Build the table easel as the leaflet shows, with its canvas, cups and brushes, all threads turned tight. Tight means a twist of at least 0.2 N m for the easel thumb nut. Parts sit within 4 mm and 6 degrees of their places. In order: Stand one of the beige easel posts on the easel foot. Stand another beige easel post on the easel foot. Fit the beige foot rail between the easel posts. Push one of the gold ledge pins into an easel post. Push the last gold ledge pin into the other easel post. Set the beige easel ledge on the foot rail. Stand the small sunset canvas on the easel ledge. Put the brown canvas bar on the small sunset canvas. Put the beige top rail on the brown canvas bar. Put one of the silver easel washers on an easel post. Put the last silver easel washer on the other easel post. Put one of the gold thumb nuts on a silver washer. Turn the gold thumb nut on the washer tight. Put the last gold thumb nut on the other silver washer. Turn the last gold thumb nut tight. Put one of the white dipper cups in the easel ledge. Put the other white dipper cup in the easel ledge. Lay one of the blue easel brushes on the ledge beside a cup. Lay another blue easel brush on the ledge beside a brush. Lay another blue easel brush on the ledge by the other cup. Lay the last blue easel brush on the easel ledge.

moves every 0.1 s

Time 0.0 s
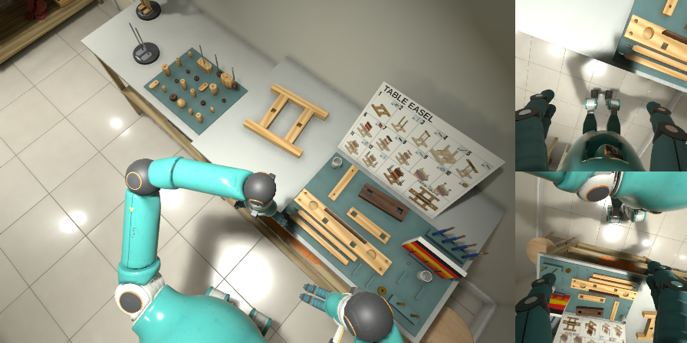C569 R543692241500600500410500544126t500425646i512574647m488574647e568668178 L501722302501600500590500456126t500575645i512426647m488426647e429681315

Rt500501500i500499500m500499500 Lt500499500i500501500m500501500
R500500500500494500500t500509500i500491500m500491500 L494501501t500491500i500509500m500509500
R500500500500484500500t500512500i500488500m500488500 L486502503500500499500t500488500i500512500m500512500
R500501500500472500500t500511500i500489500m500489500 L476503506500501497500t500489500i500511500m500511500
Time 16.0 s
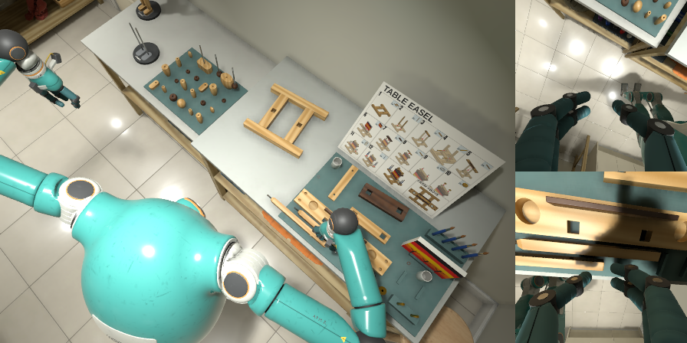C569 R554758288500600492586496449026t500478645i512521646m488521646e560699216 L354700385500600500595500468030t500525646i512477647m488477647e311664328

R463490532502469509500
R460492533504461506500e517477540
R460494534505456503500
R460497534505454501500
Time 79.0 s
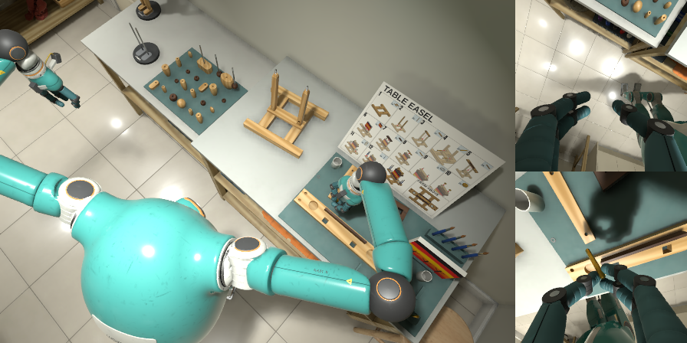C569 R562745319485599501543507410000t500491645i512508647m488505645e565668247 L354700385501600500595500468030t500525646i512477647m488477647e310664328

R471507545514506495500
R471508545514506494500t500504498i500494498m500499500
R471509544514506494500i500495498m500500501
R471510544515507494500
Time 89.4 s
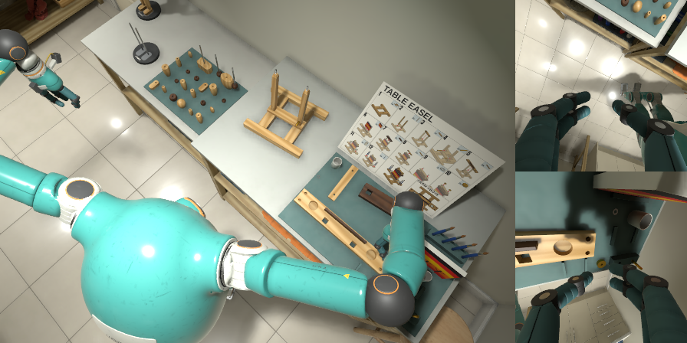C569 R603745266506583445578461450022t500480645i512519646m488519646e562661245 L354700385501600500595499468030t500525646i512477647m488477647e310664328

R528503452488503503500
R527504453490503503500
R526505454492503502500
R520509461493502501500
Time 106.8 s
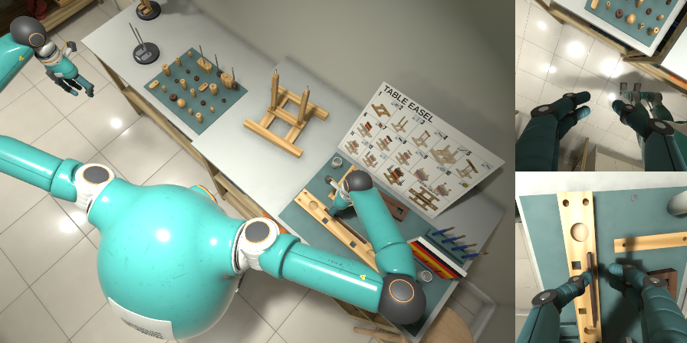C569 R567754312500600501569500572022t500480646i512519647m488519647e570669245 L363700395501600500595499468030t500525646i512477647m488477647e319664338

R519496462
R516498469500500499500
R511500480
R506503489
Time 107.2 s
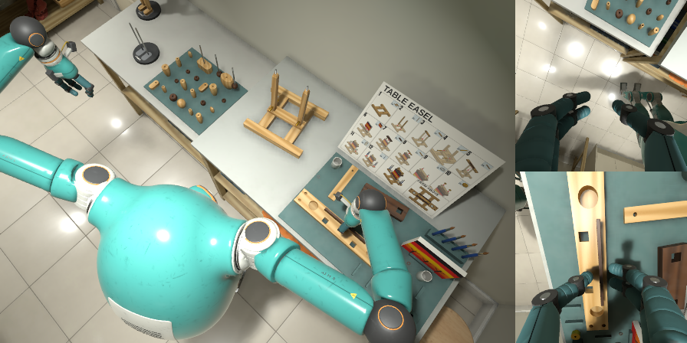C569 R573753301501600501569499572022t500480646i512519647m488519647e562665233 L363700394501600500595499468030t500525646i512477647m488477647e319664338

R503508495
R501511498
R500508500
hold
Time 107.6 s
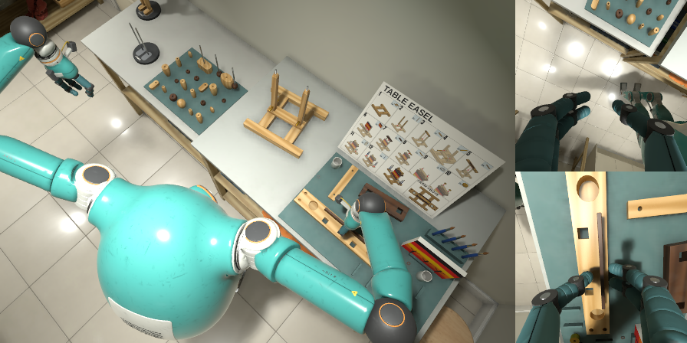C569 R574756300501600501569499572022t500480646i512519647m488519647e562665234 L363700395501600500595500468030t500525646i512477647m488477647e319664338

hold
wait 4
R500507501
R500513501500501499500
R500514501
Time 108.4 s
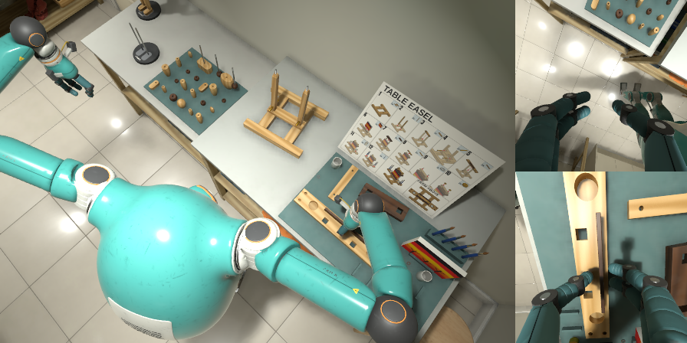C569 R574758300501600501569499572022t500480646i512519647m488519647e563665236 L363700394501600500595500467030t500525646i512477647m488477647e319664338

R500513500
R500512500
R500510500
R500506500
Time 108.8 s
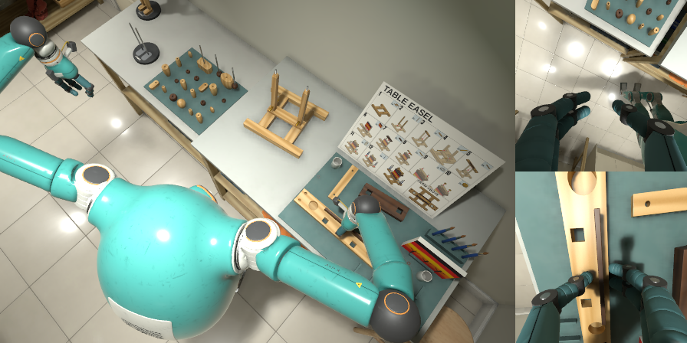C569 R574764300502600500570498572022t500480646i512519647m488519647e565666238 L363700395501600500595500467030t500525646i512477647m488477647e319664338

hold
hold
hold
Rt500505500i500495500m500495500
hold
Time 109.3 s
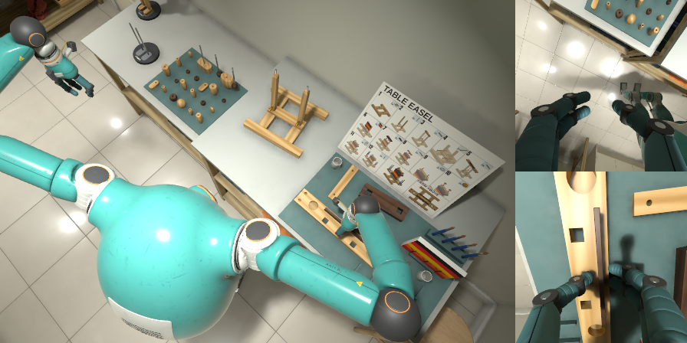C569 R574765300502600500570498572018t500482646i512517647m488517647e565666238 L363700395501600500595500467030t500525646i512477647m488477647e319664338

Rt500505500i500495500m500495500
Rt500505500i500494500m500494500
Rt500505500i500494500m500495500
Rt500505500i500494500m500494500
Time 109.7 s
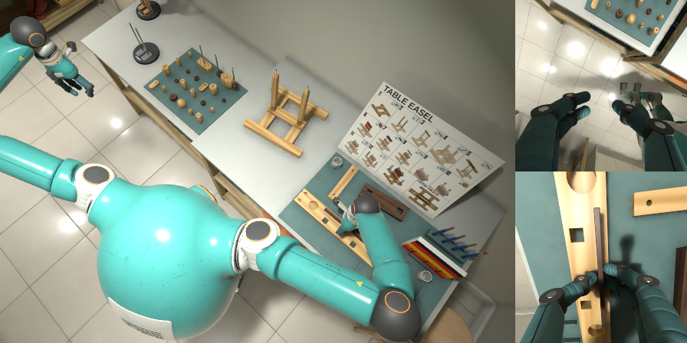C569 R574765300502600501570498572006t500488646i512511647m488511647e565666238 L363700395501600500595500467030t500525646i512477647m488477647e319664338

Rt500505500i500494500m500494500
Rt500501500i500499500m500497500
Rt500511495i500491496m500492496
Rt500522488i500483491m500484491
Rt500529481i500477487m500478487
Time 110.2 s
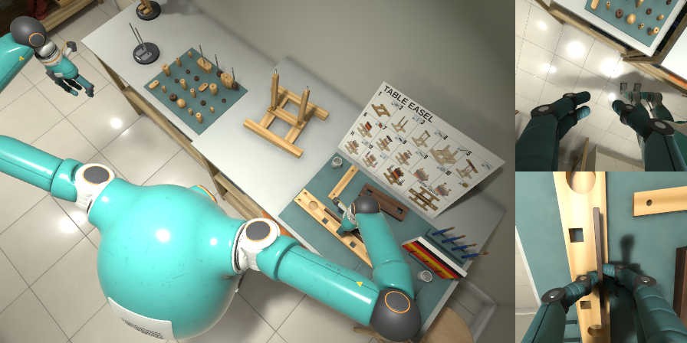C569 R574765300502600501570498572001t500489646i512508647m488508647e565666238 L363700395501600500595500467030t500525646i512477647m488477647e319664338

Rt500528482i500478488m500479488
Rt500528483m500479489
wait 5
R500498500
hold
hold
hold
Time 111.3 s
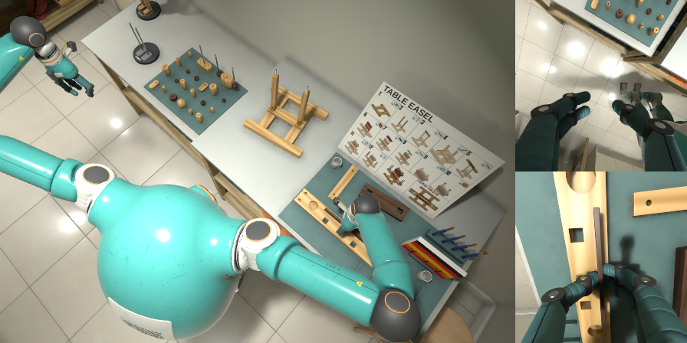C569 R574764300502600501570498572000t500490645i512508646m488508646e565666238 L363700395501600500595500467030t500525646i512477647m488477647e319664338

R499492501499501500500
R499485502500502500500
R495481508501506501500e498502494
R491478515501511502500
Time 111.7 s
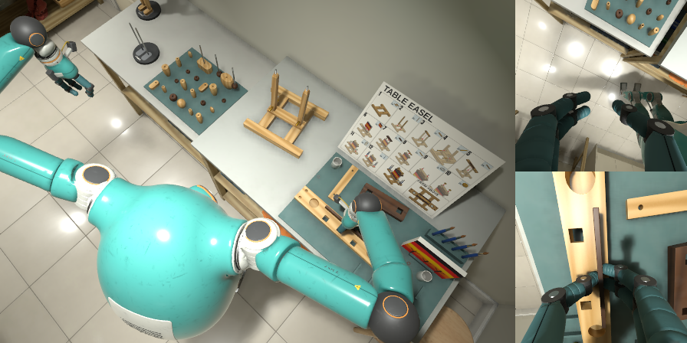C569 R573759302502600501573498568000t500490645i512508646m488508646e564666237 L363700395501600500595500468030t500525646i512477647m488477647e319664338

R486473524502515502500
R482469531503517503500
R479466535503518503500
R479465535502520504500
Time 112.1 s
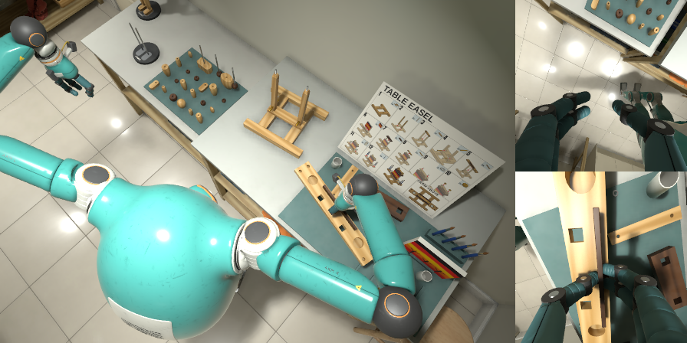C569 R566747314498600505587499549000t500490645i512508646m488508646e567667241 L363700395500600500595500468030t500525646i512477647m488477647e319664338

R480464535502522504500
R480464536501524504500
R480465536500526504500
R480465536500528504500
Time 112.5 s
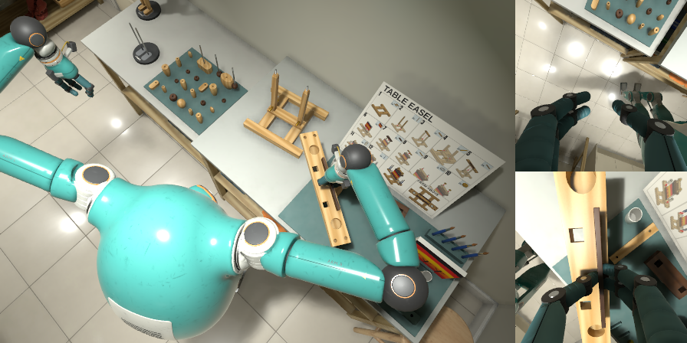C569 R557731330495600508599504516000t500490645i512508646m488508646e574670253 L363700394500600500595500468030t500525646i512477647m488477647e319664338

R481465536500531504500
R481465537499533504500
R480466538498535505500
R480467539498537504500e502500553
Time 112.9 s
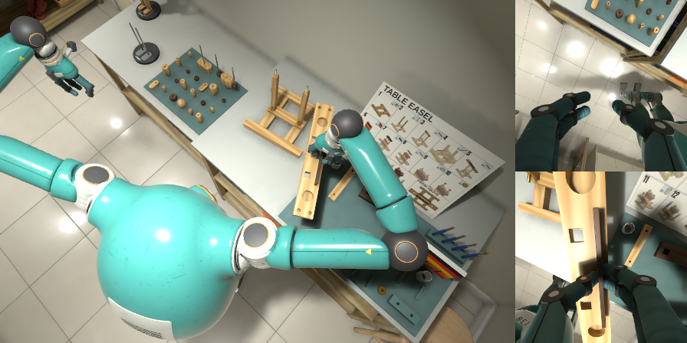C569 R549718344493599509596509475000t500490645i512508646m488508646e578673273 L363700394500600500595500467030t500525646i512477647m488477647e319664338

R481468540497538503500
R481469540497539503500
R480471542496541503500
R480473543496543503500
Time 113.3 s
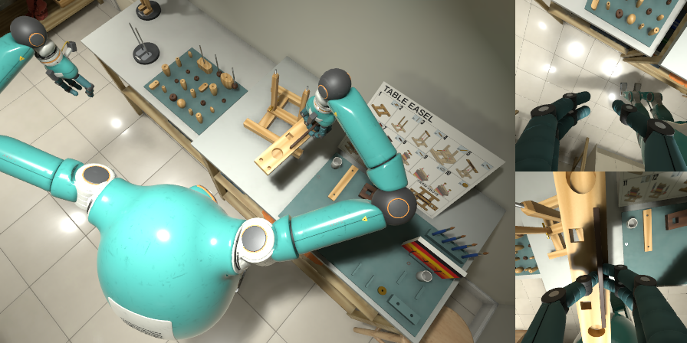C569 R540703364493599507561510421000t500490645i512508646m488508646e575670298 L363700395500600500595500467030t500525646i512477647m488477647e319664338

R479476545496543502500
R480478546496543500500e470483549
R479482547496543499500e464477544
R480485548496542499500e459477541
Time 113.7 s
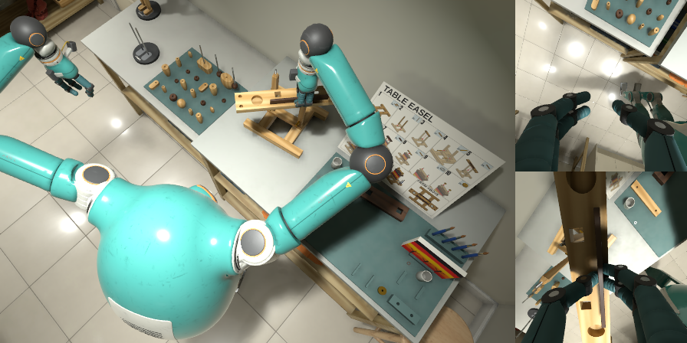C569 R531694384495600504501504400000t500490645i512508646m488508646e562663319 L363700395500600500595500468030t500525646i512477647m488477647e319664338

R481490546496540499500e456480538
R483493541497536498500e456483532
R489499529499528498500e468490522
R494503517500519499500e483499513
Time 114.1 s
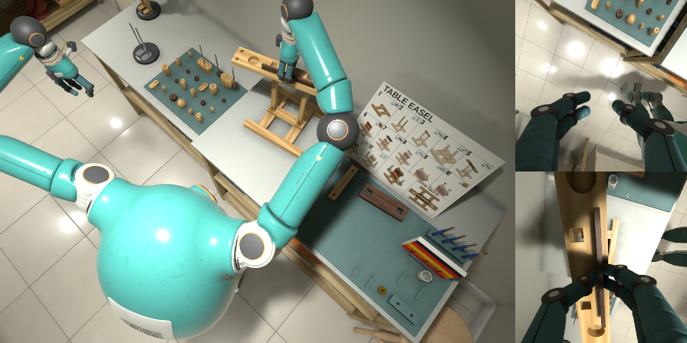C569 R524692401498600499452498413000t500490645i512508646m488508646e544656334 L362700395500600500595500468030t500525646i512477647m488477647e319664338

R499508508500510500500
R501511503500504500500
R500508500
R500502499501500500500
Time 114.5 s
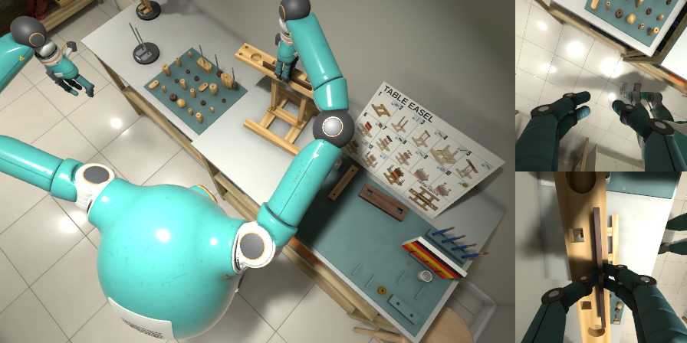C569 R524696403498600499443498418000t500490645i512508646m488508646e543658335 L363700395501600500595500467030t500525646i512477647m488477647e319664338

hold
R500499500
hold
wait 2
R501503499
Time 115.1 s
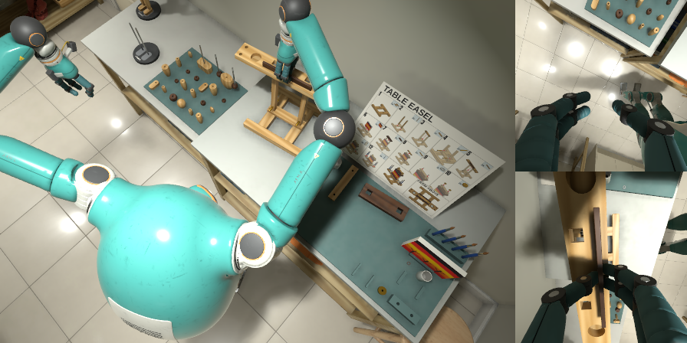C569 R524696403498600499443498418000t500490645i512508646m488508646e544658335 L363700395501600500595500468030t500525646i512477647m488477647e319664338

R501506499500501500500
R502510500
R501512500
R500514499
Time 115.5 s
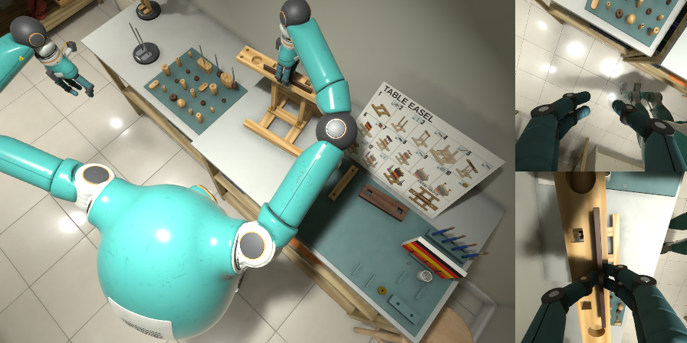C569 R524700403498600499442498418000t500490645i512508646m488508646e545660335 L363700395501600500595500468030t500525646i512477647m488477647e319664338

R500514500500500501500
R500513500
R500511500
R500509500
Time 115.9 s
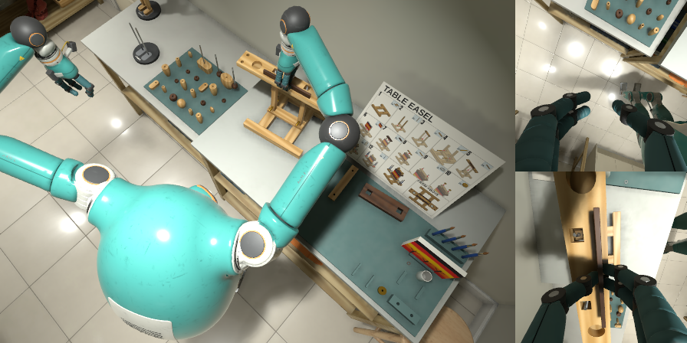C569 R524706403497600499442497418000t500490645i512508646m488508646e547662334 L363700395501600500595500467030t500525646i512477647m488477647e319664338

R500509499
hold
R500501500
hold
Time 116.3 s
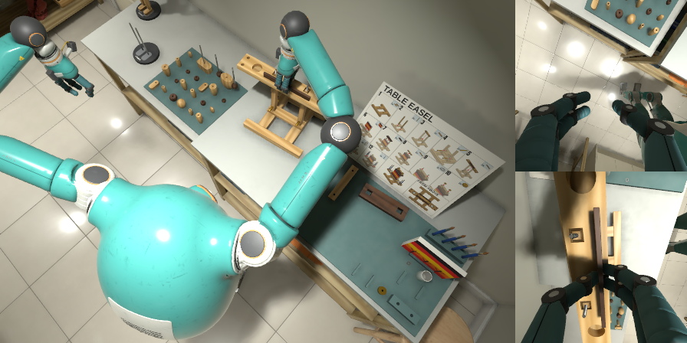C569 R524708403497600499442497418000t500490645i512508646m488508646e548664334 L363700395501600500595500468030t500525646i512477647m488477647e319664338

hold
R500511500
R500523500
R501532500
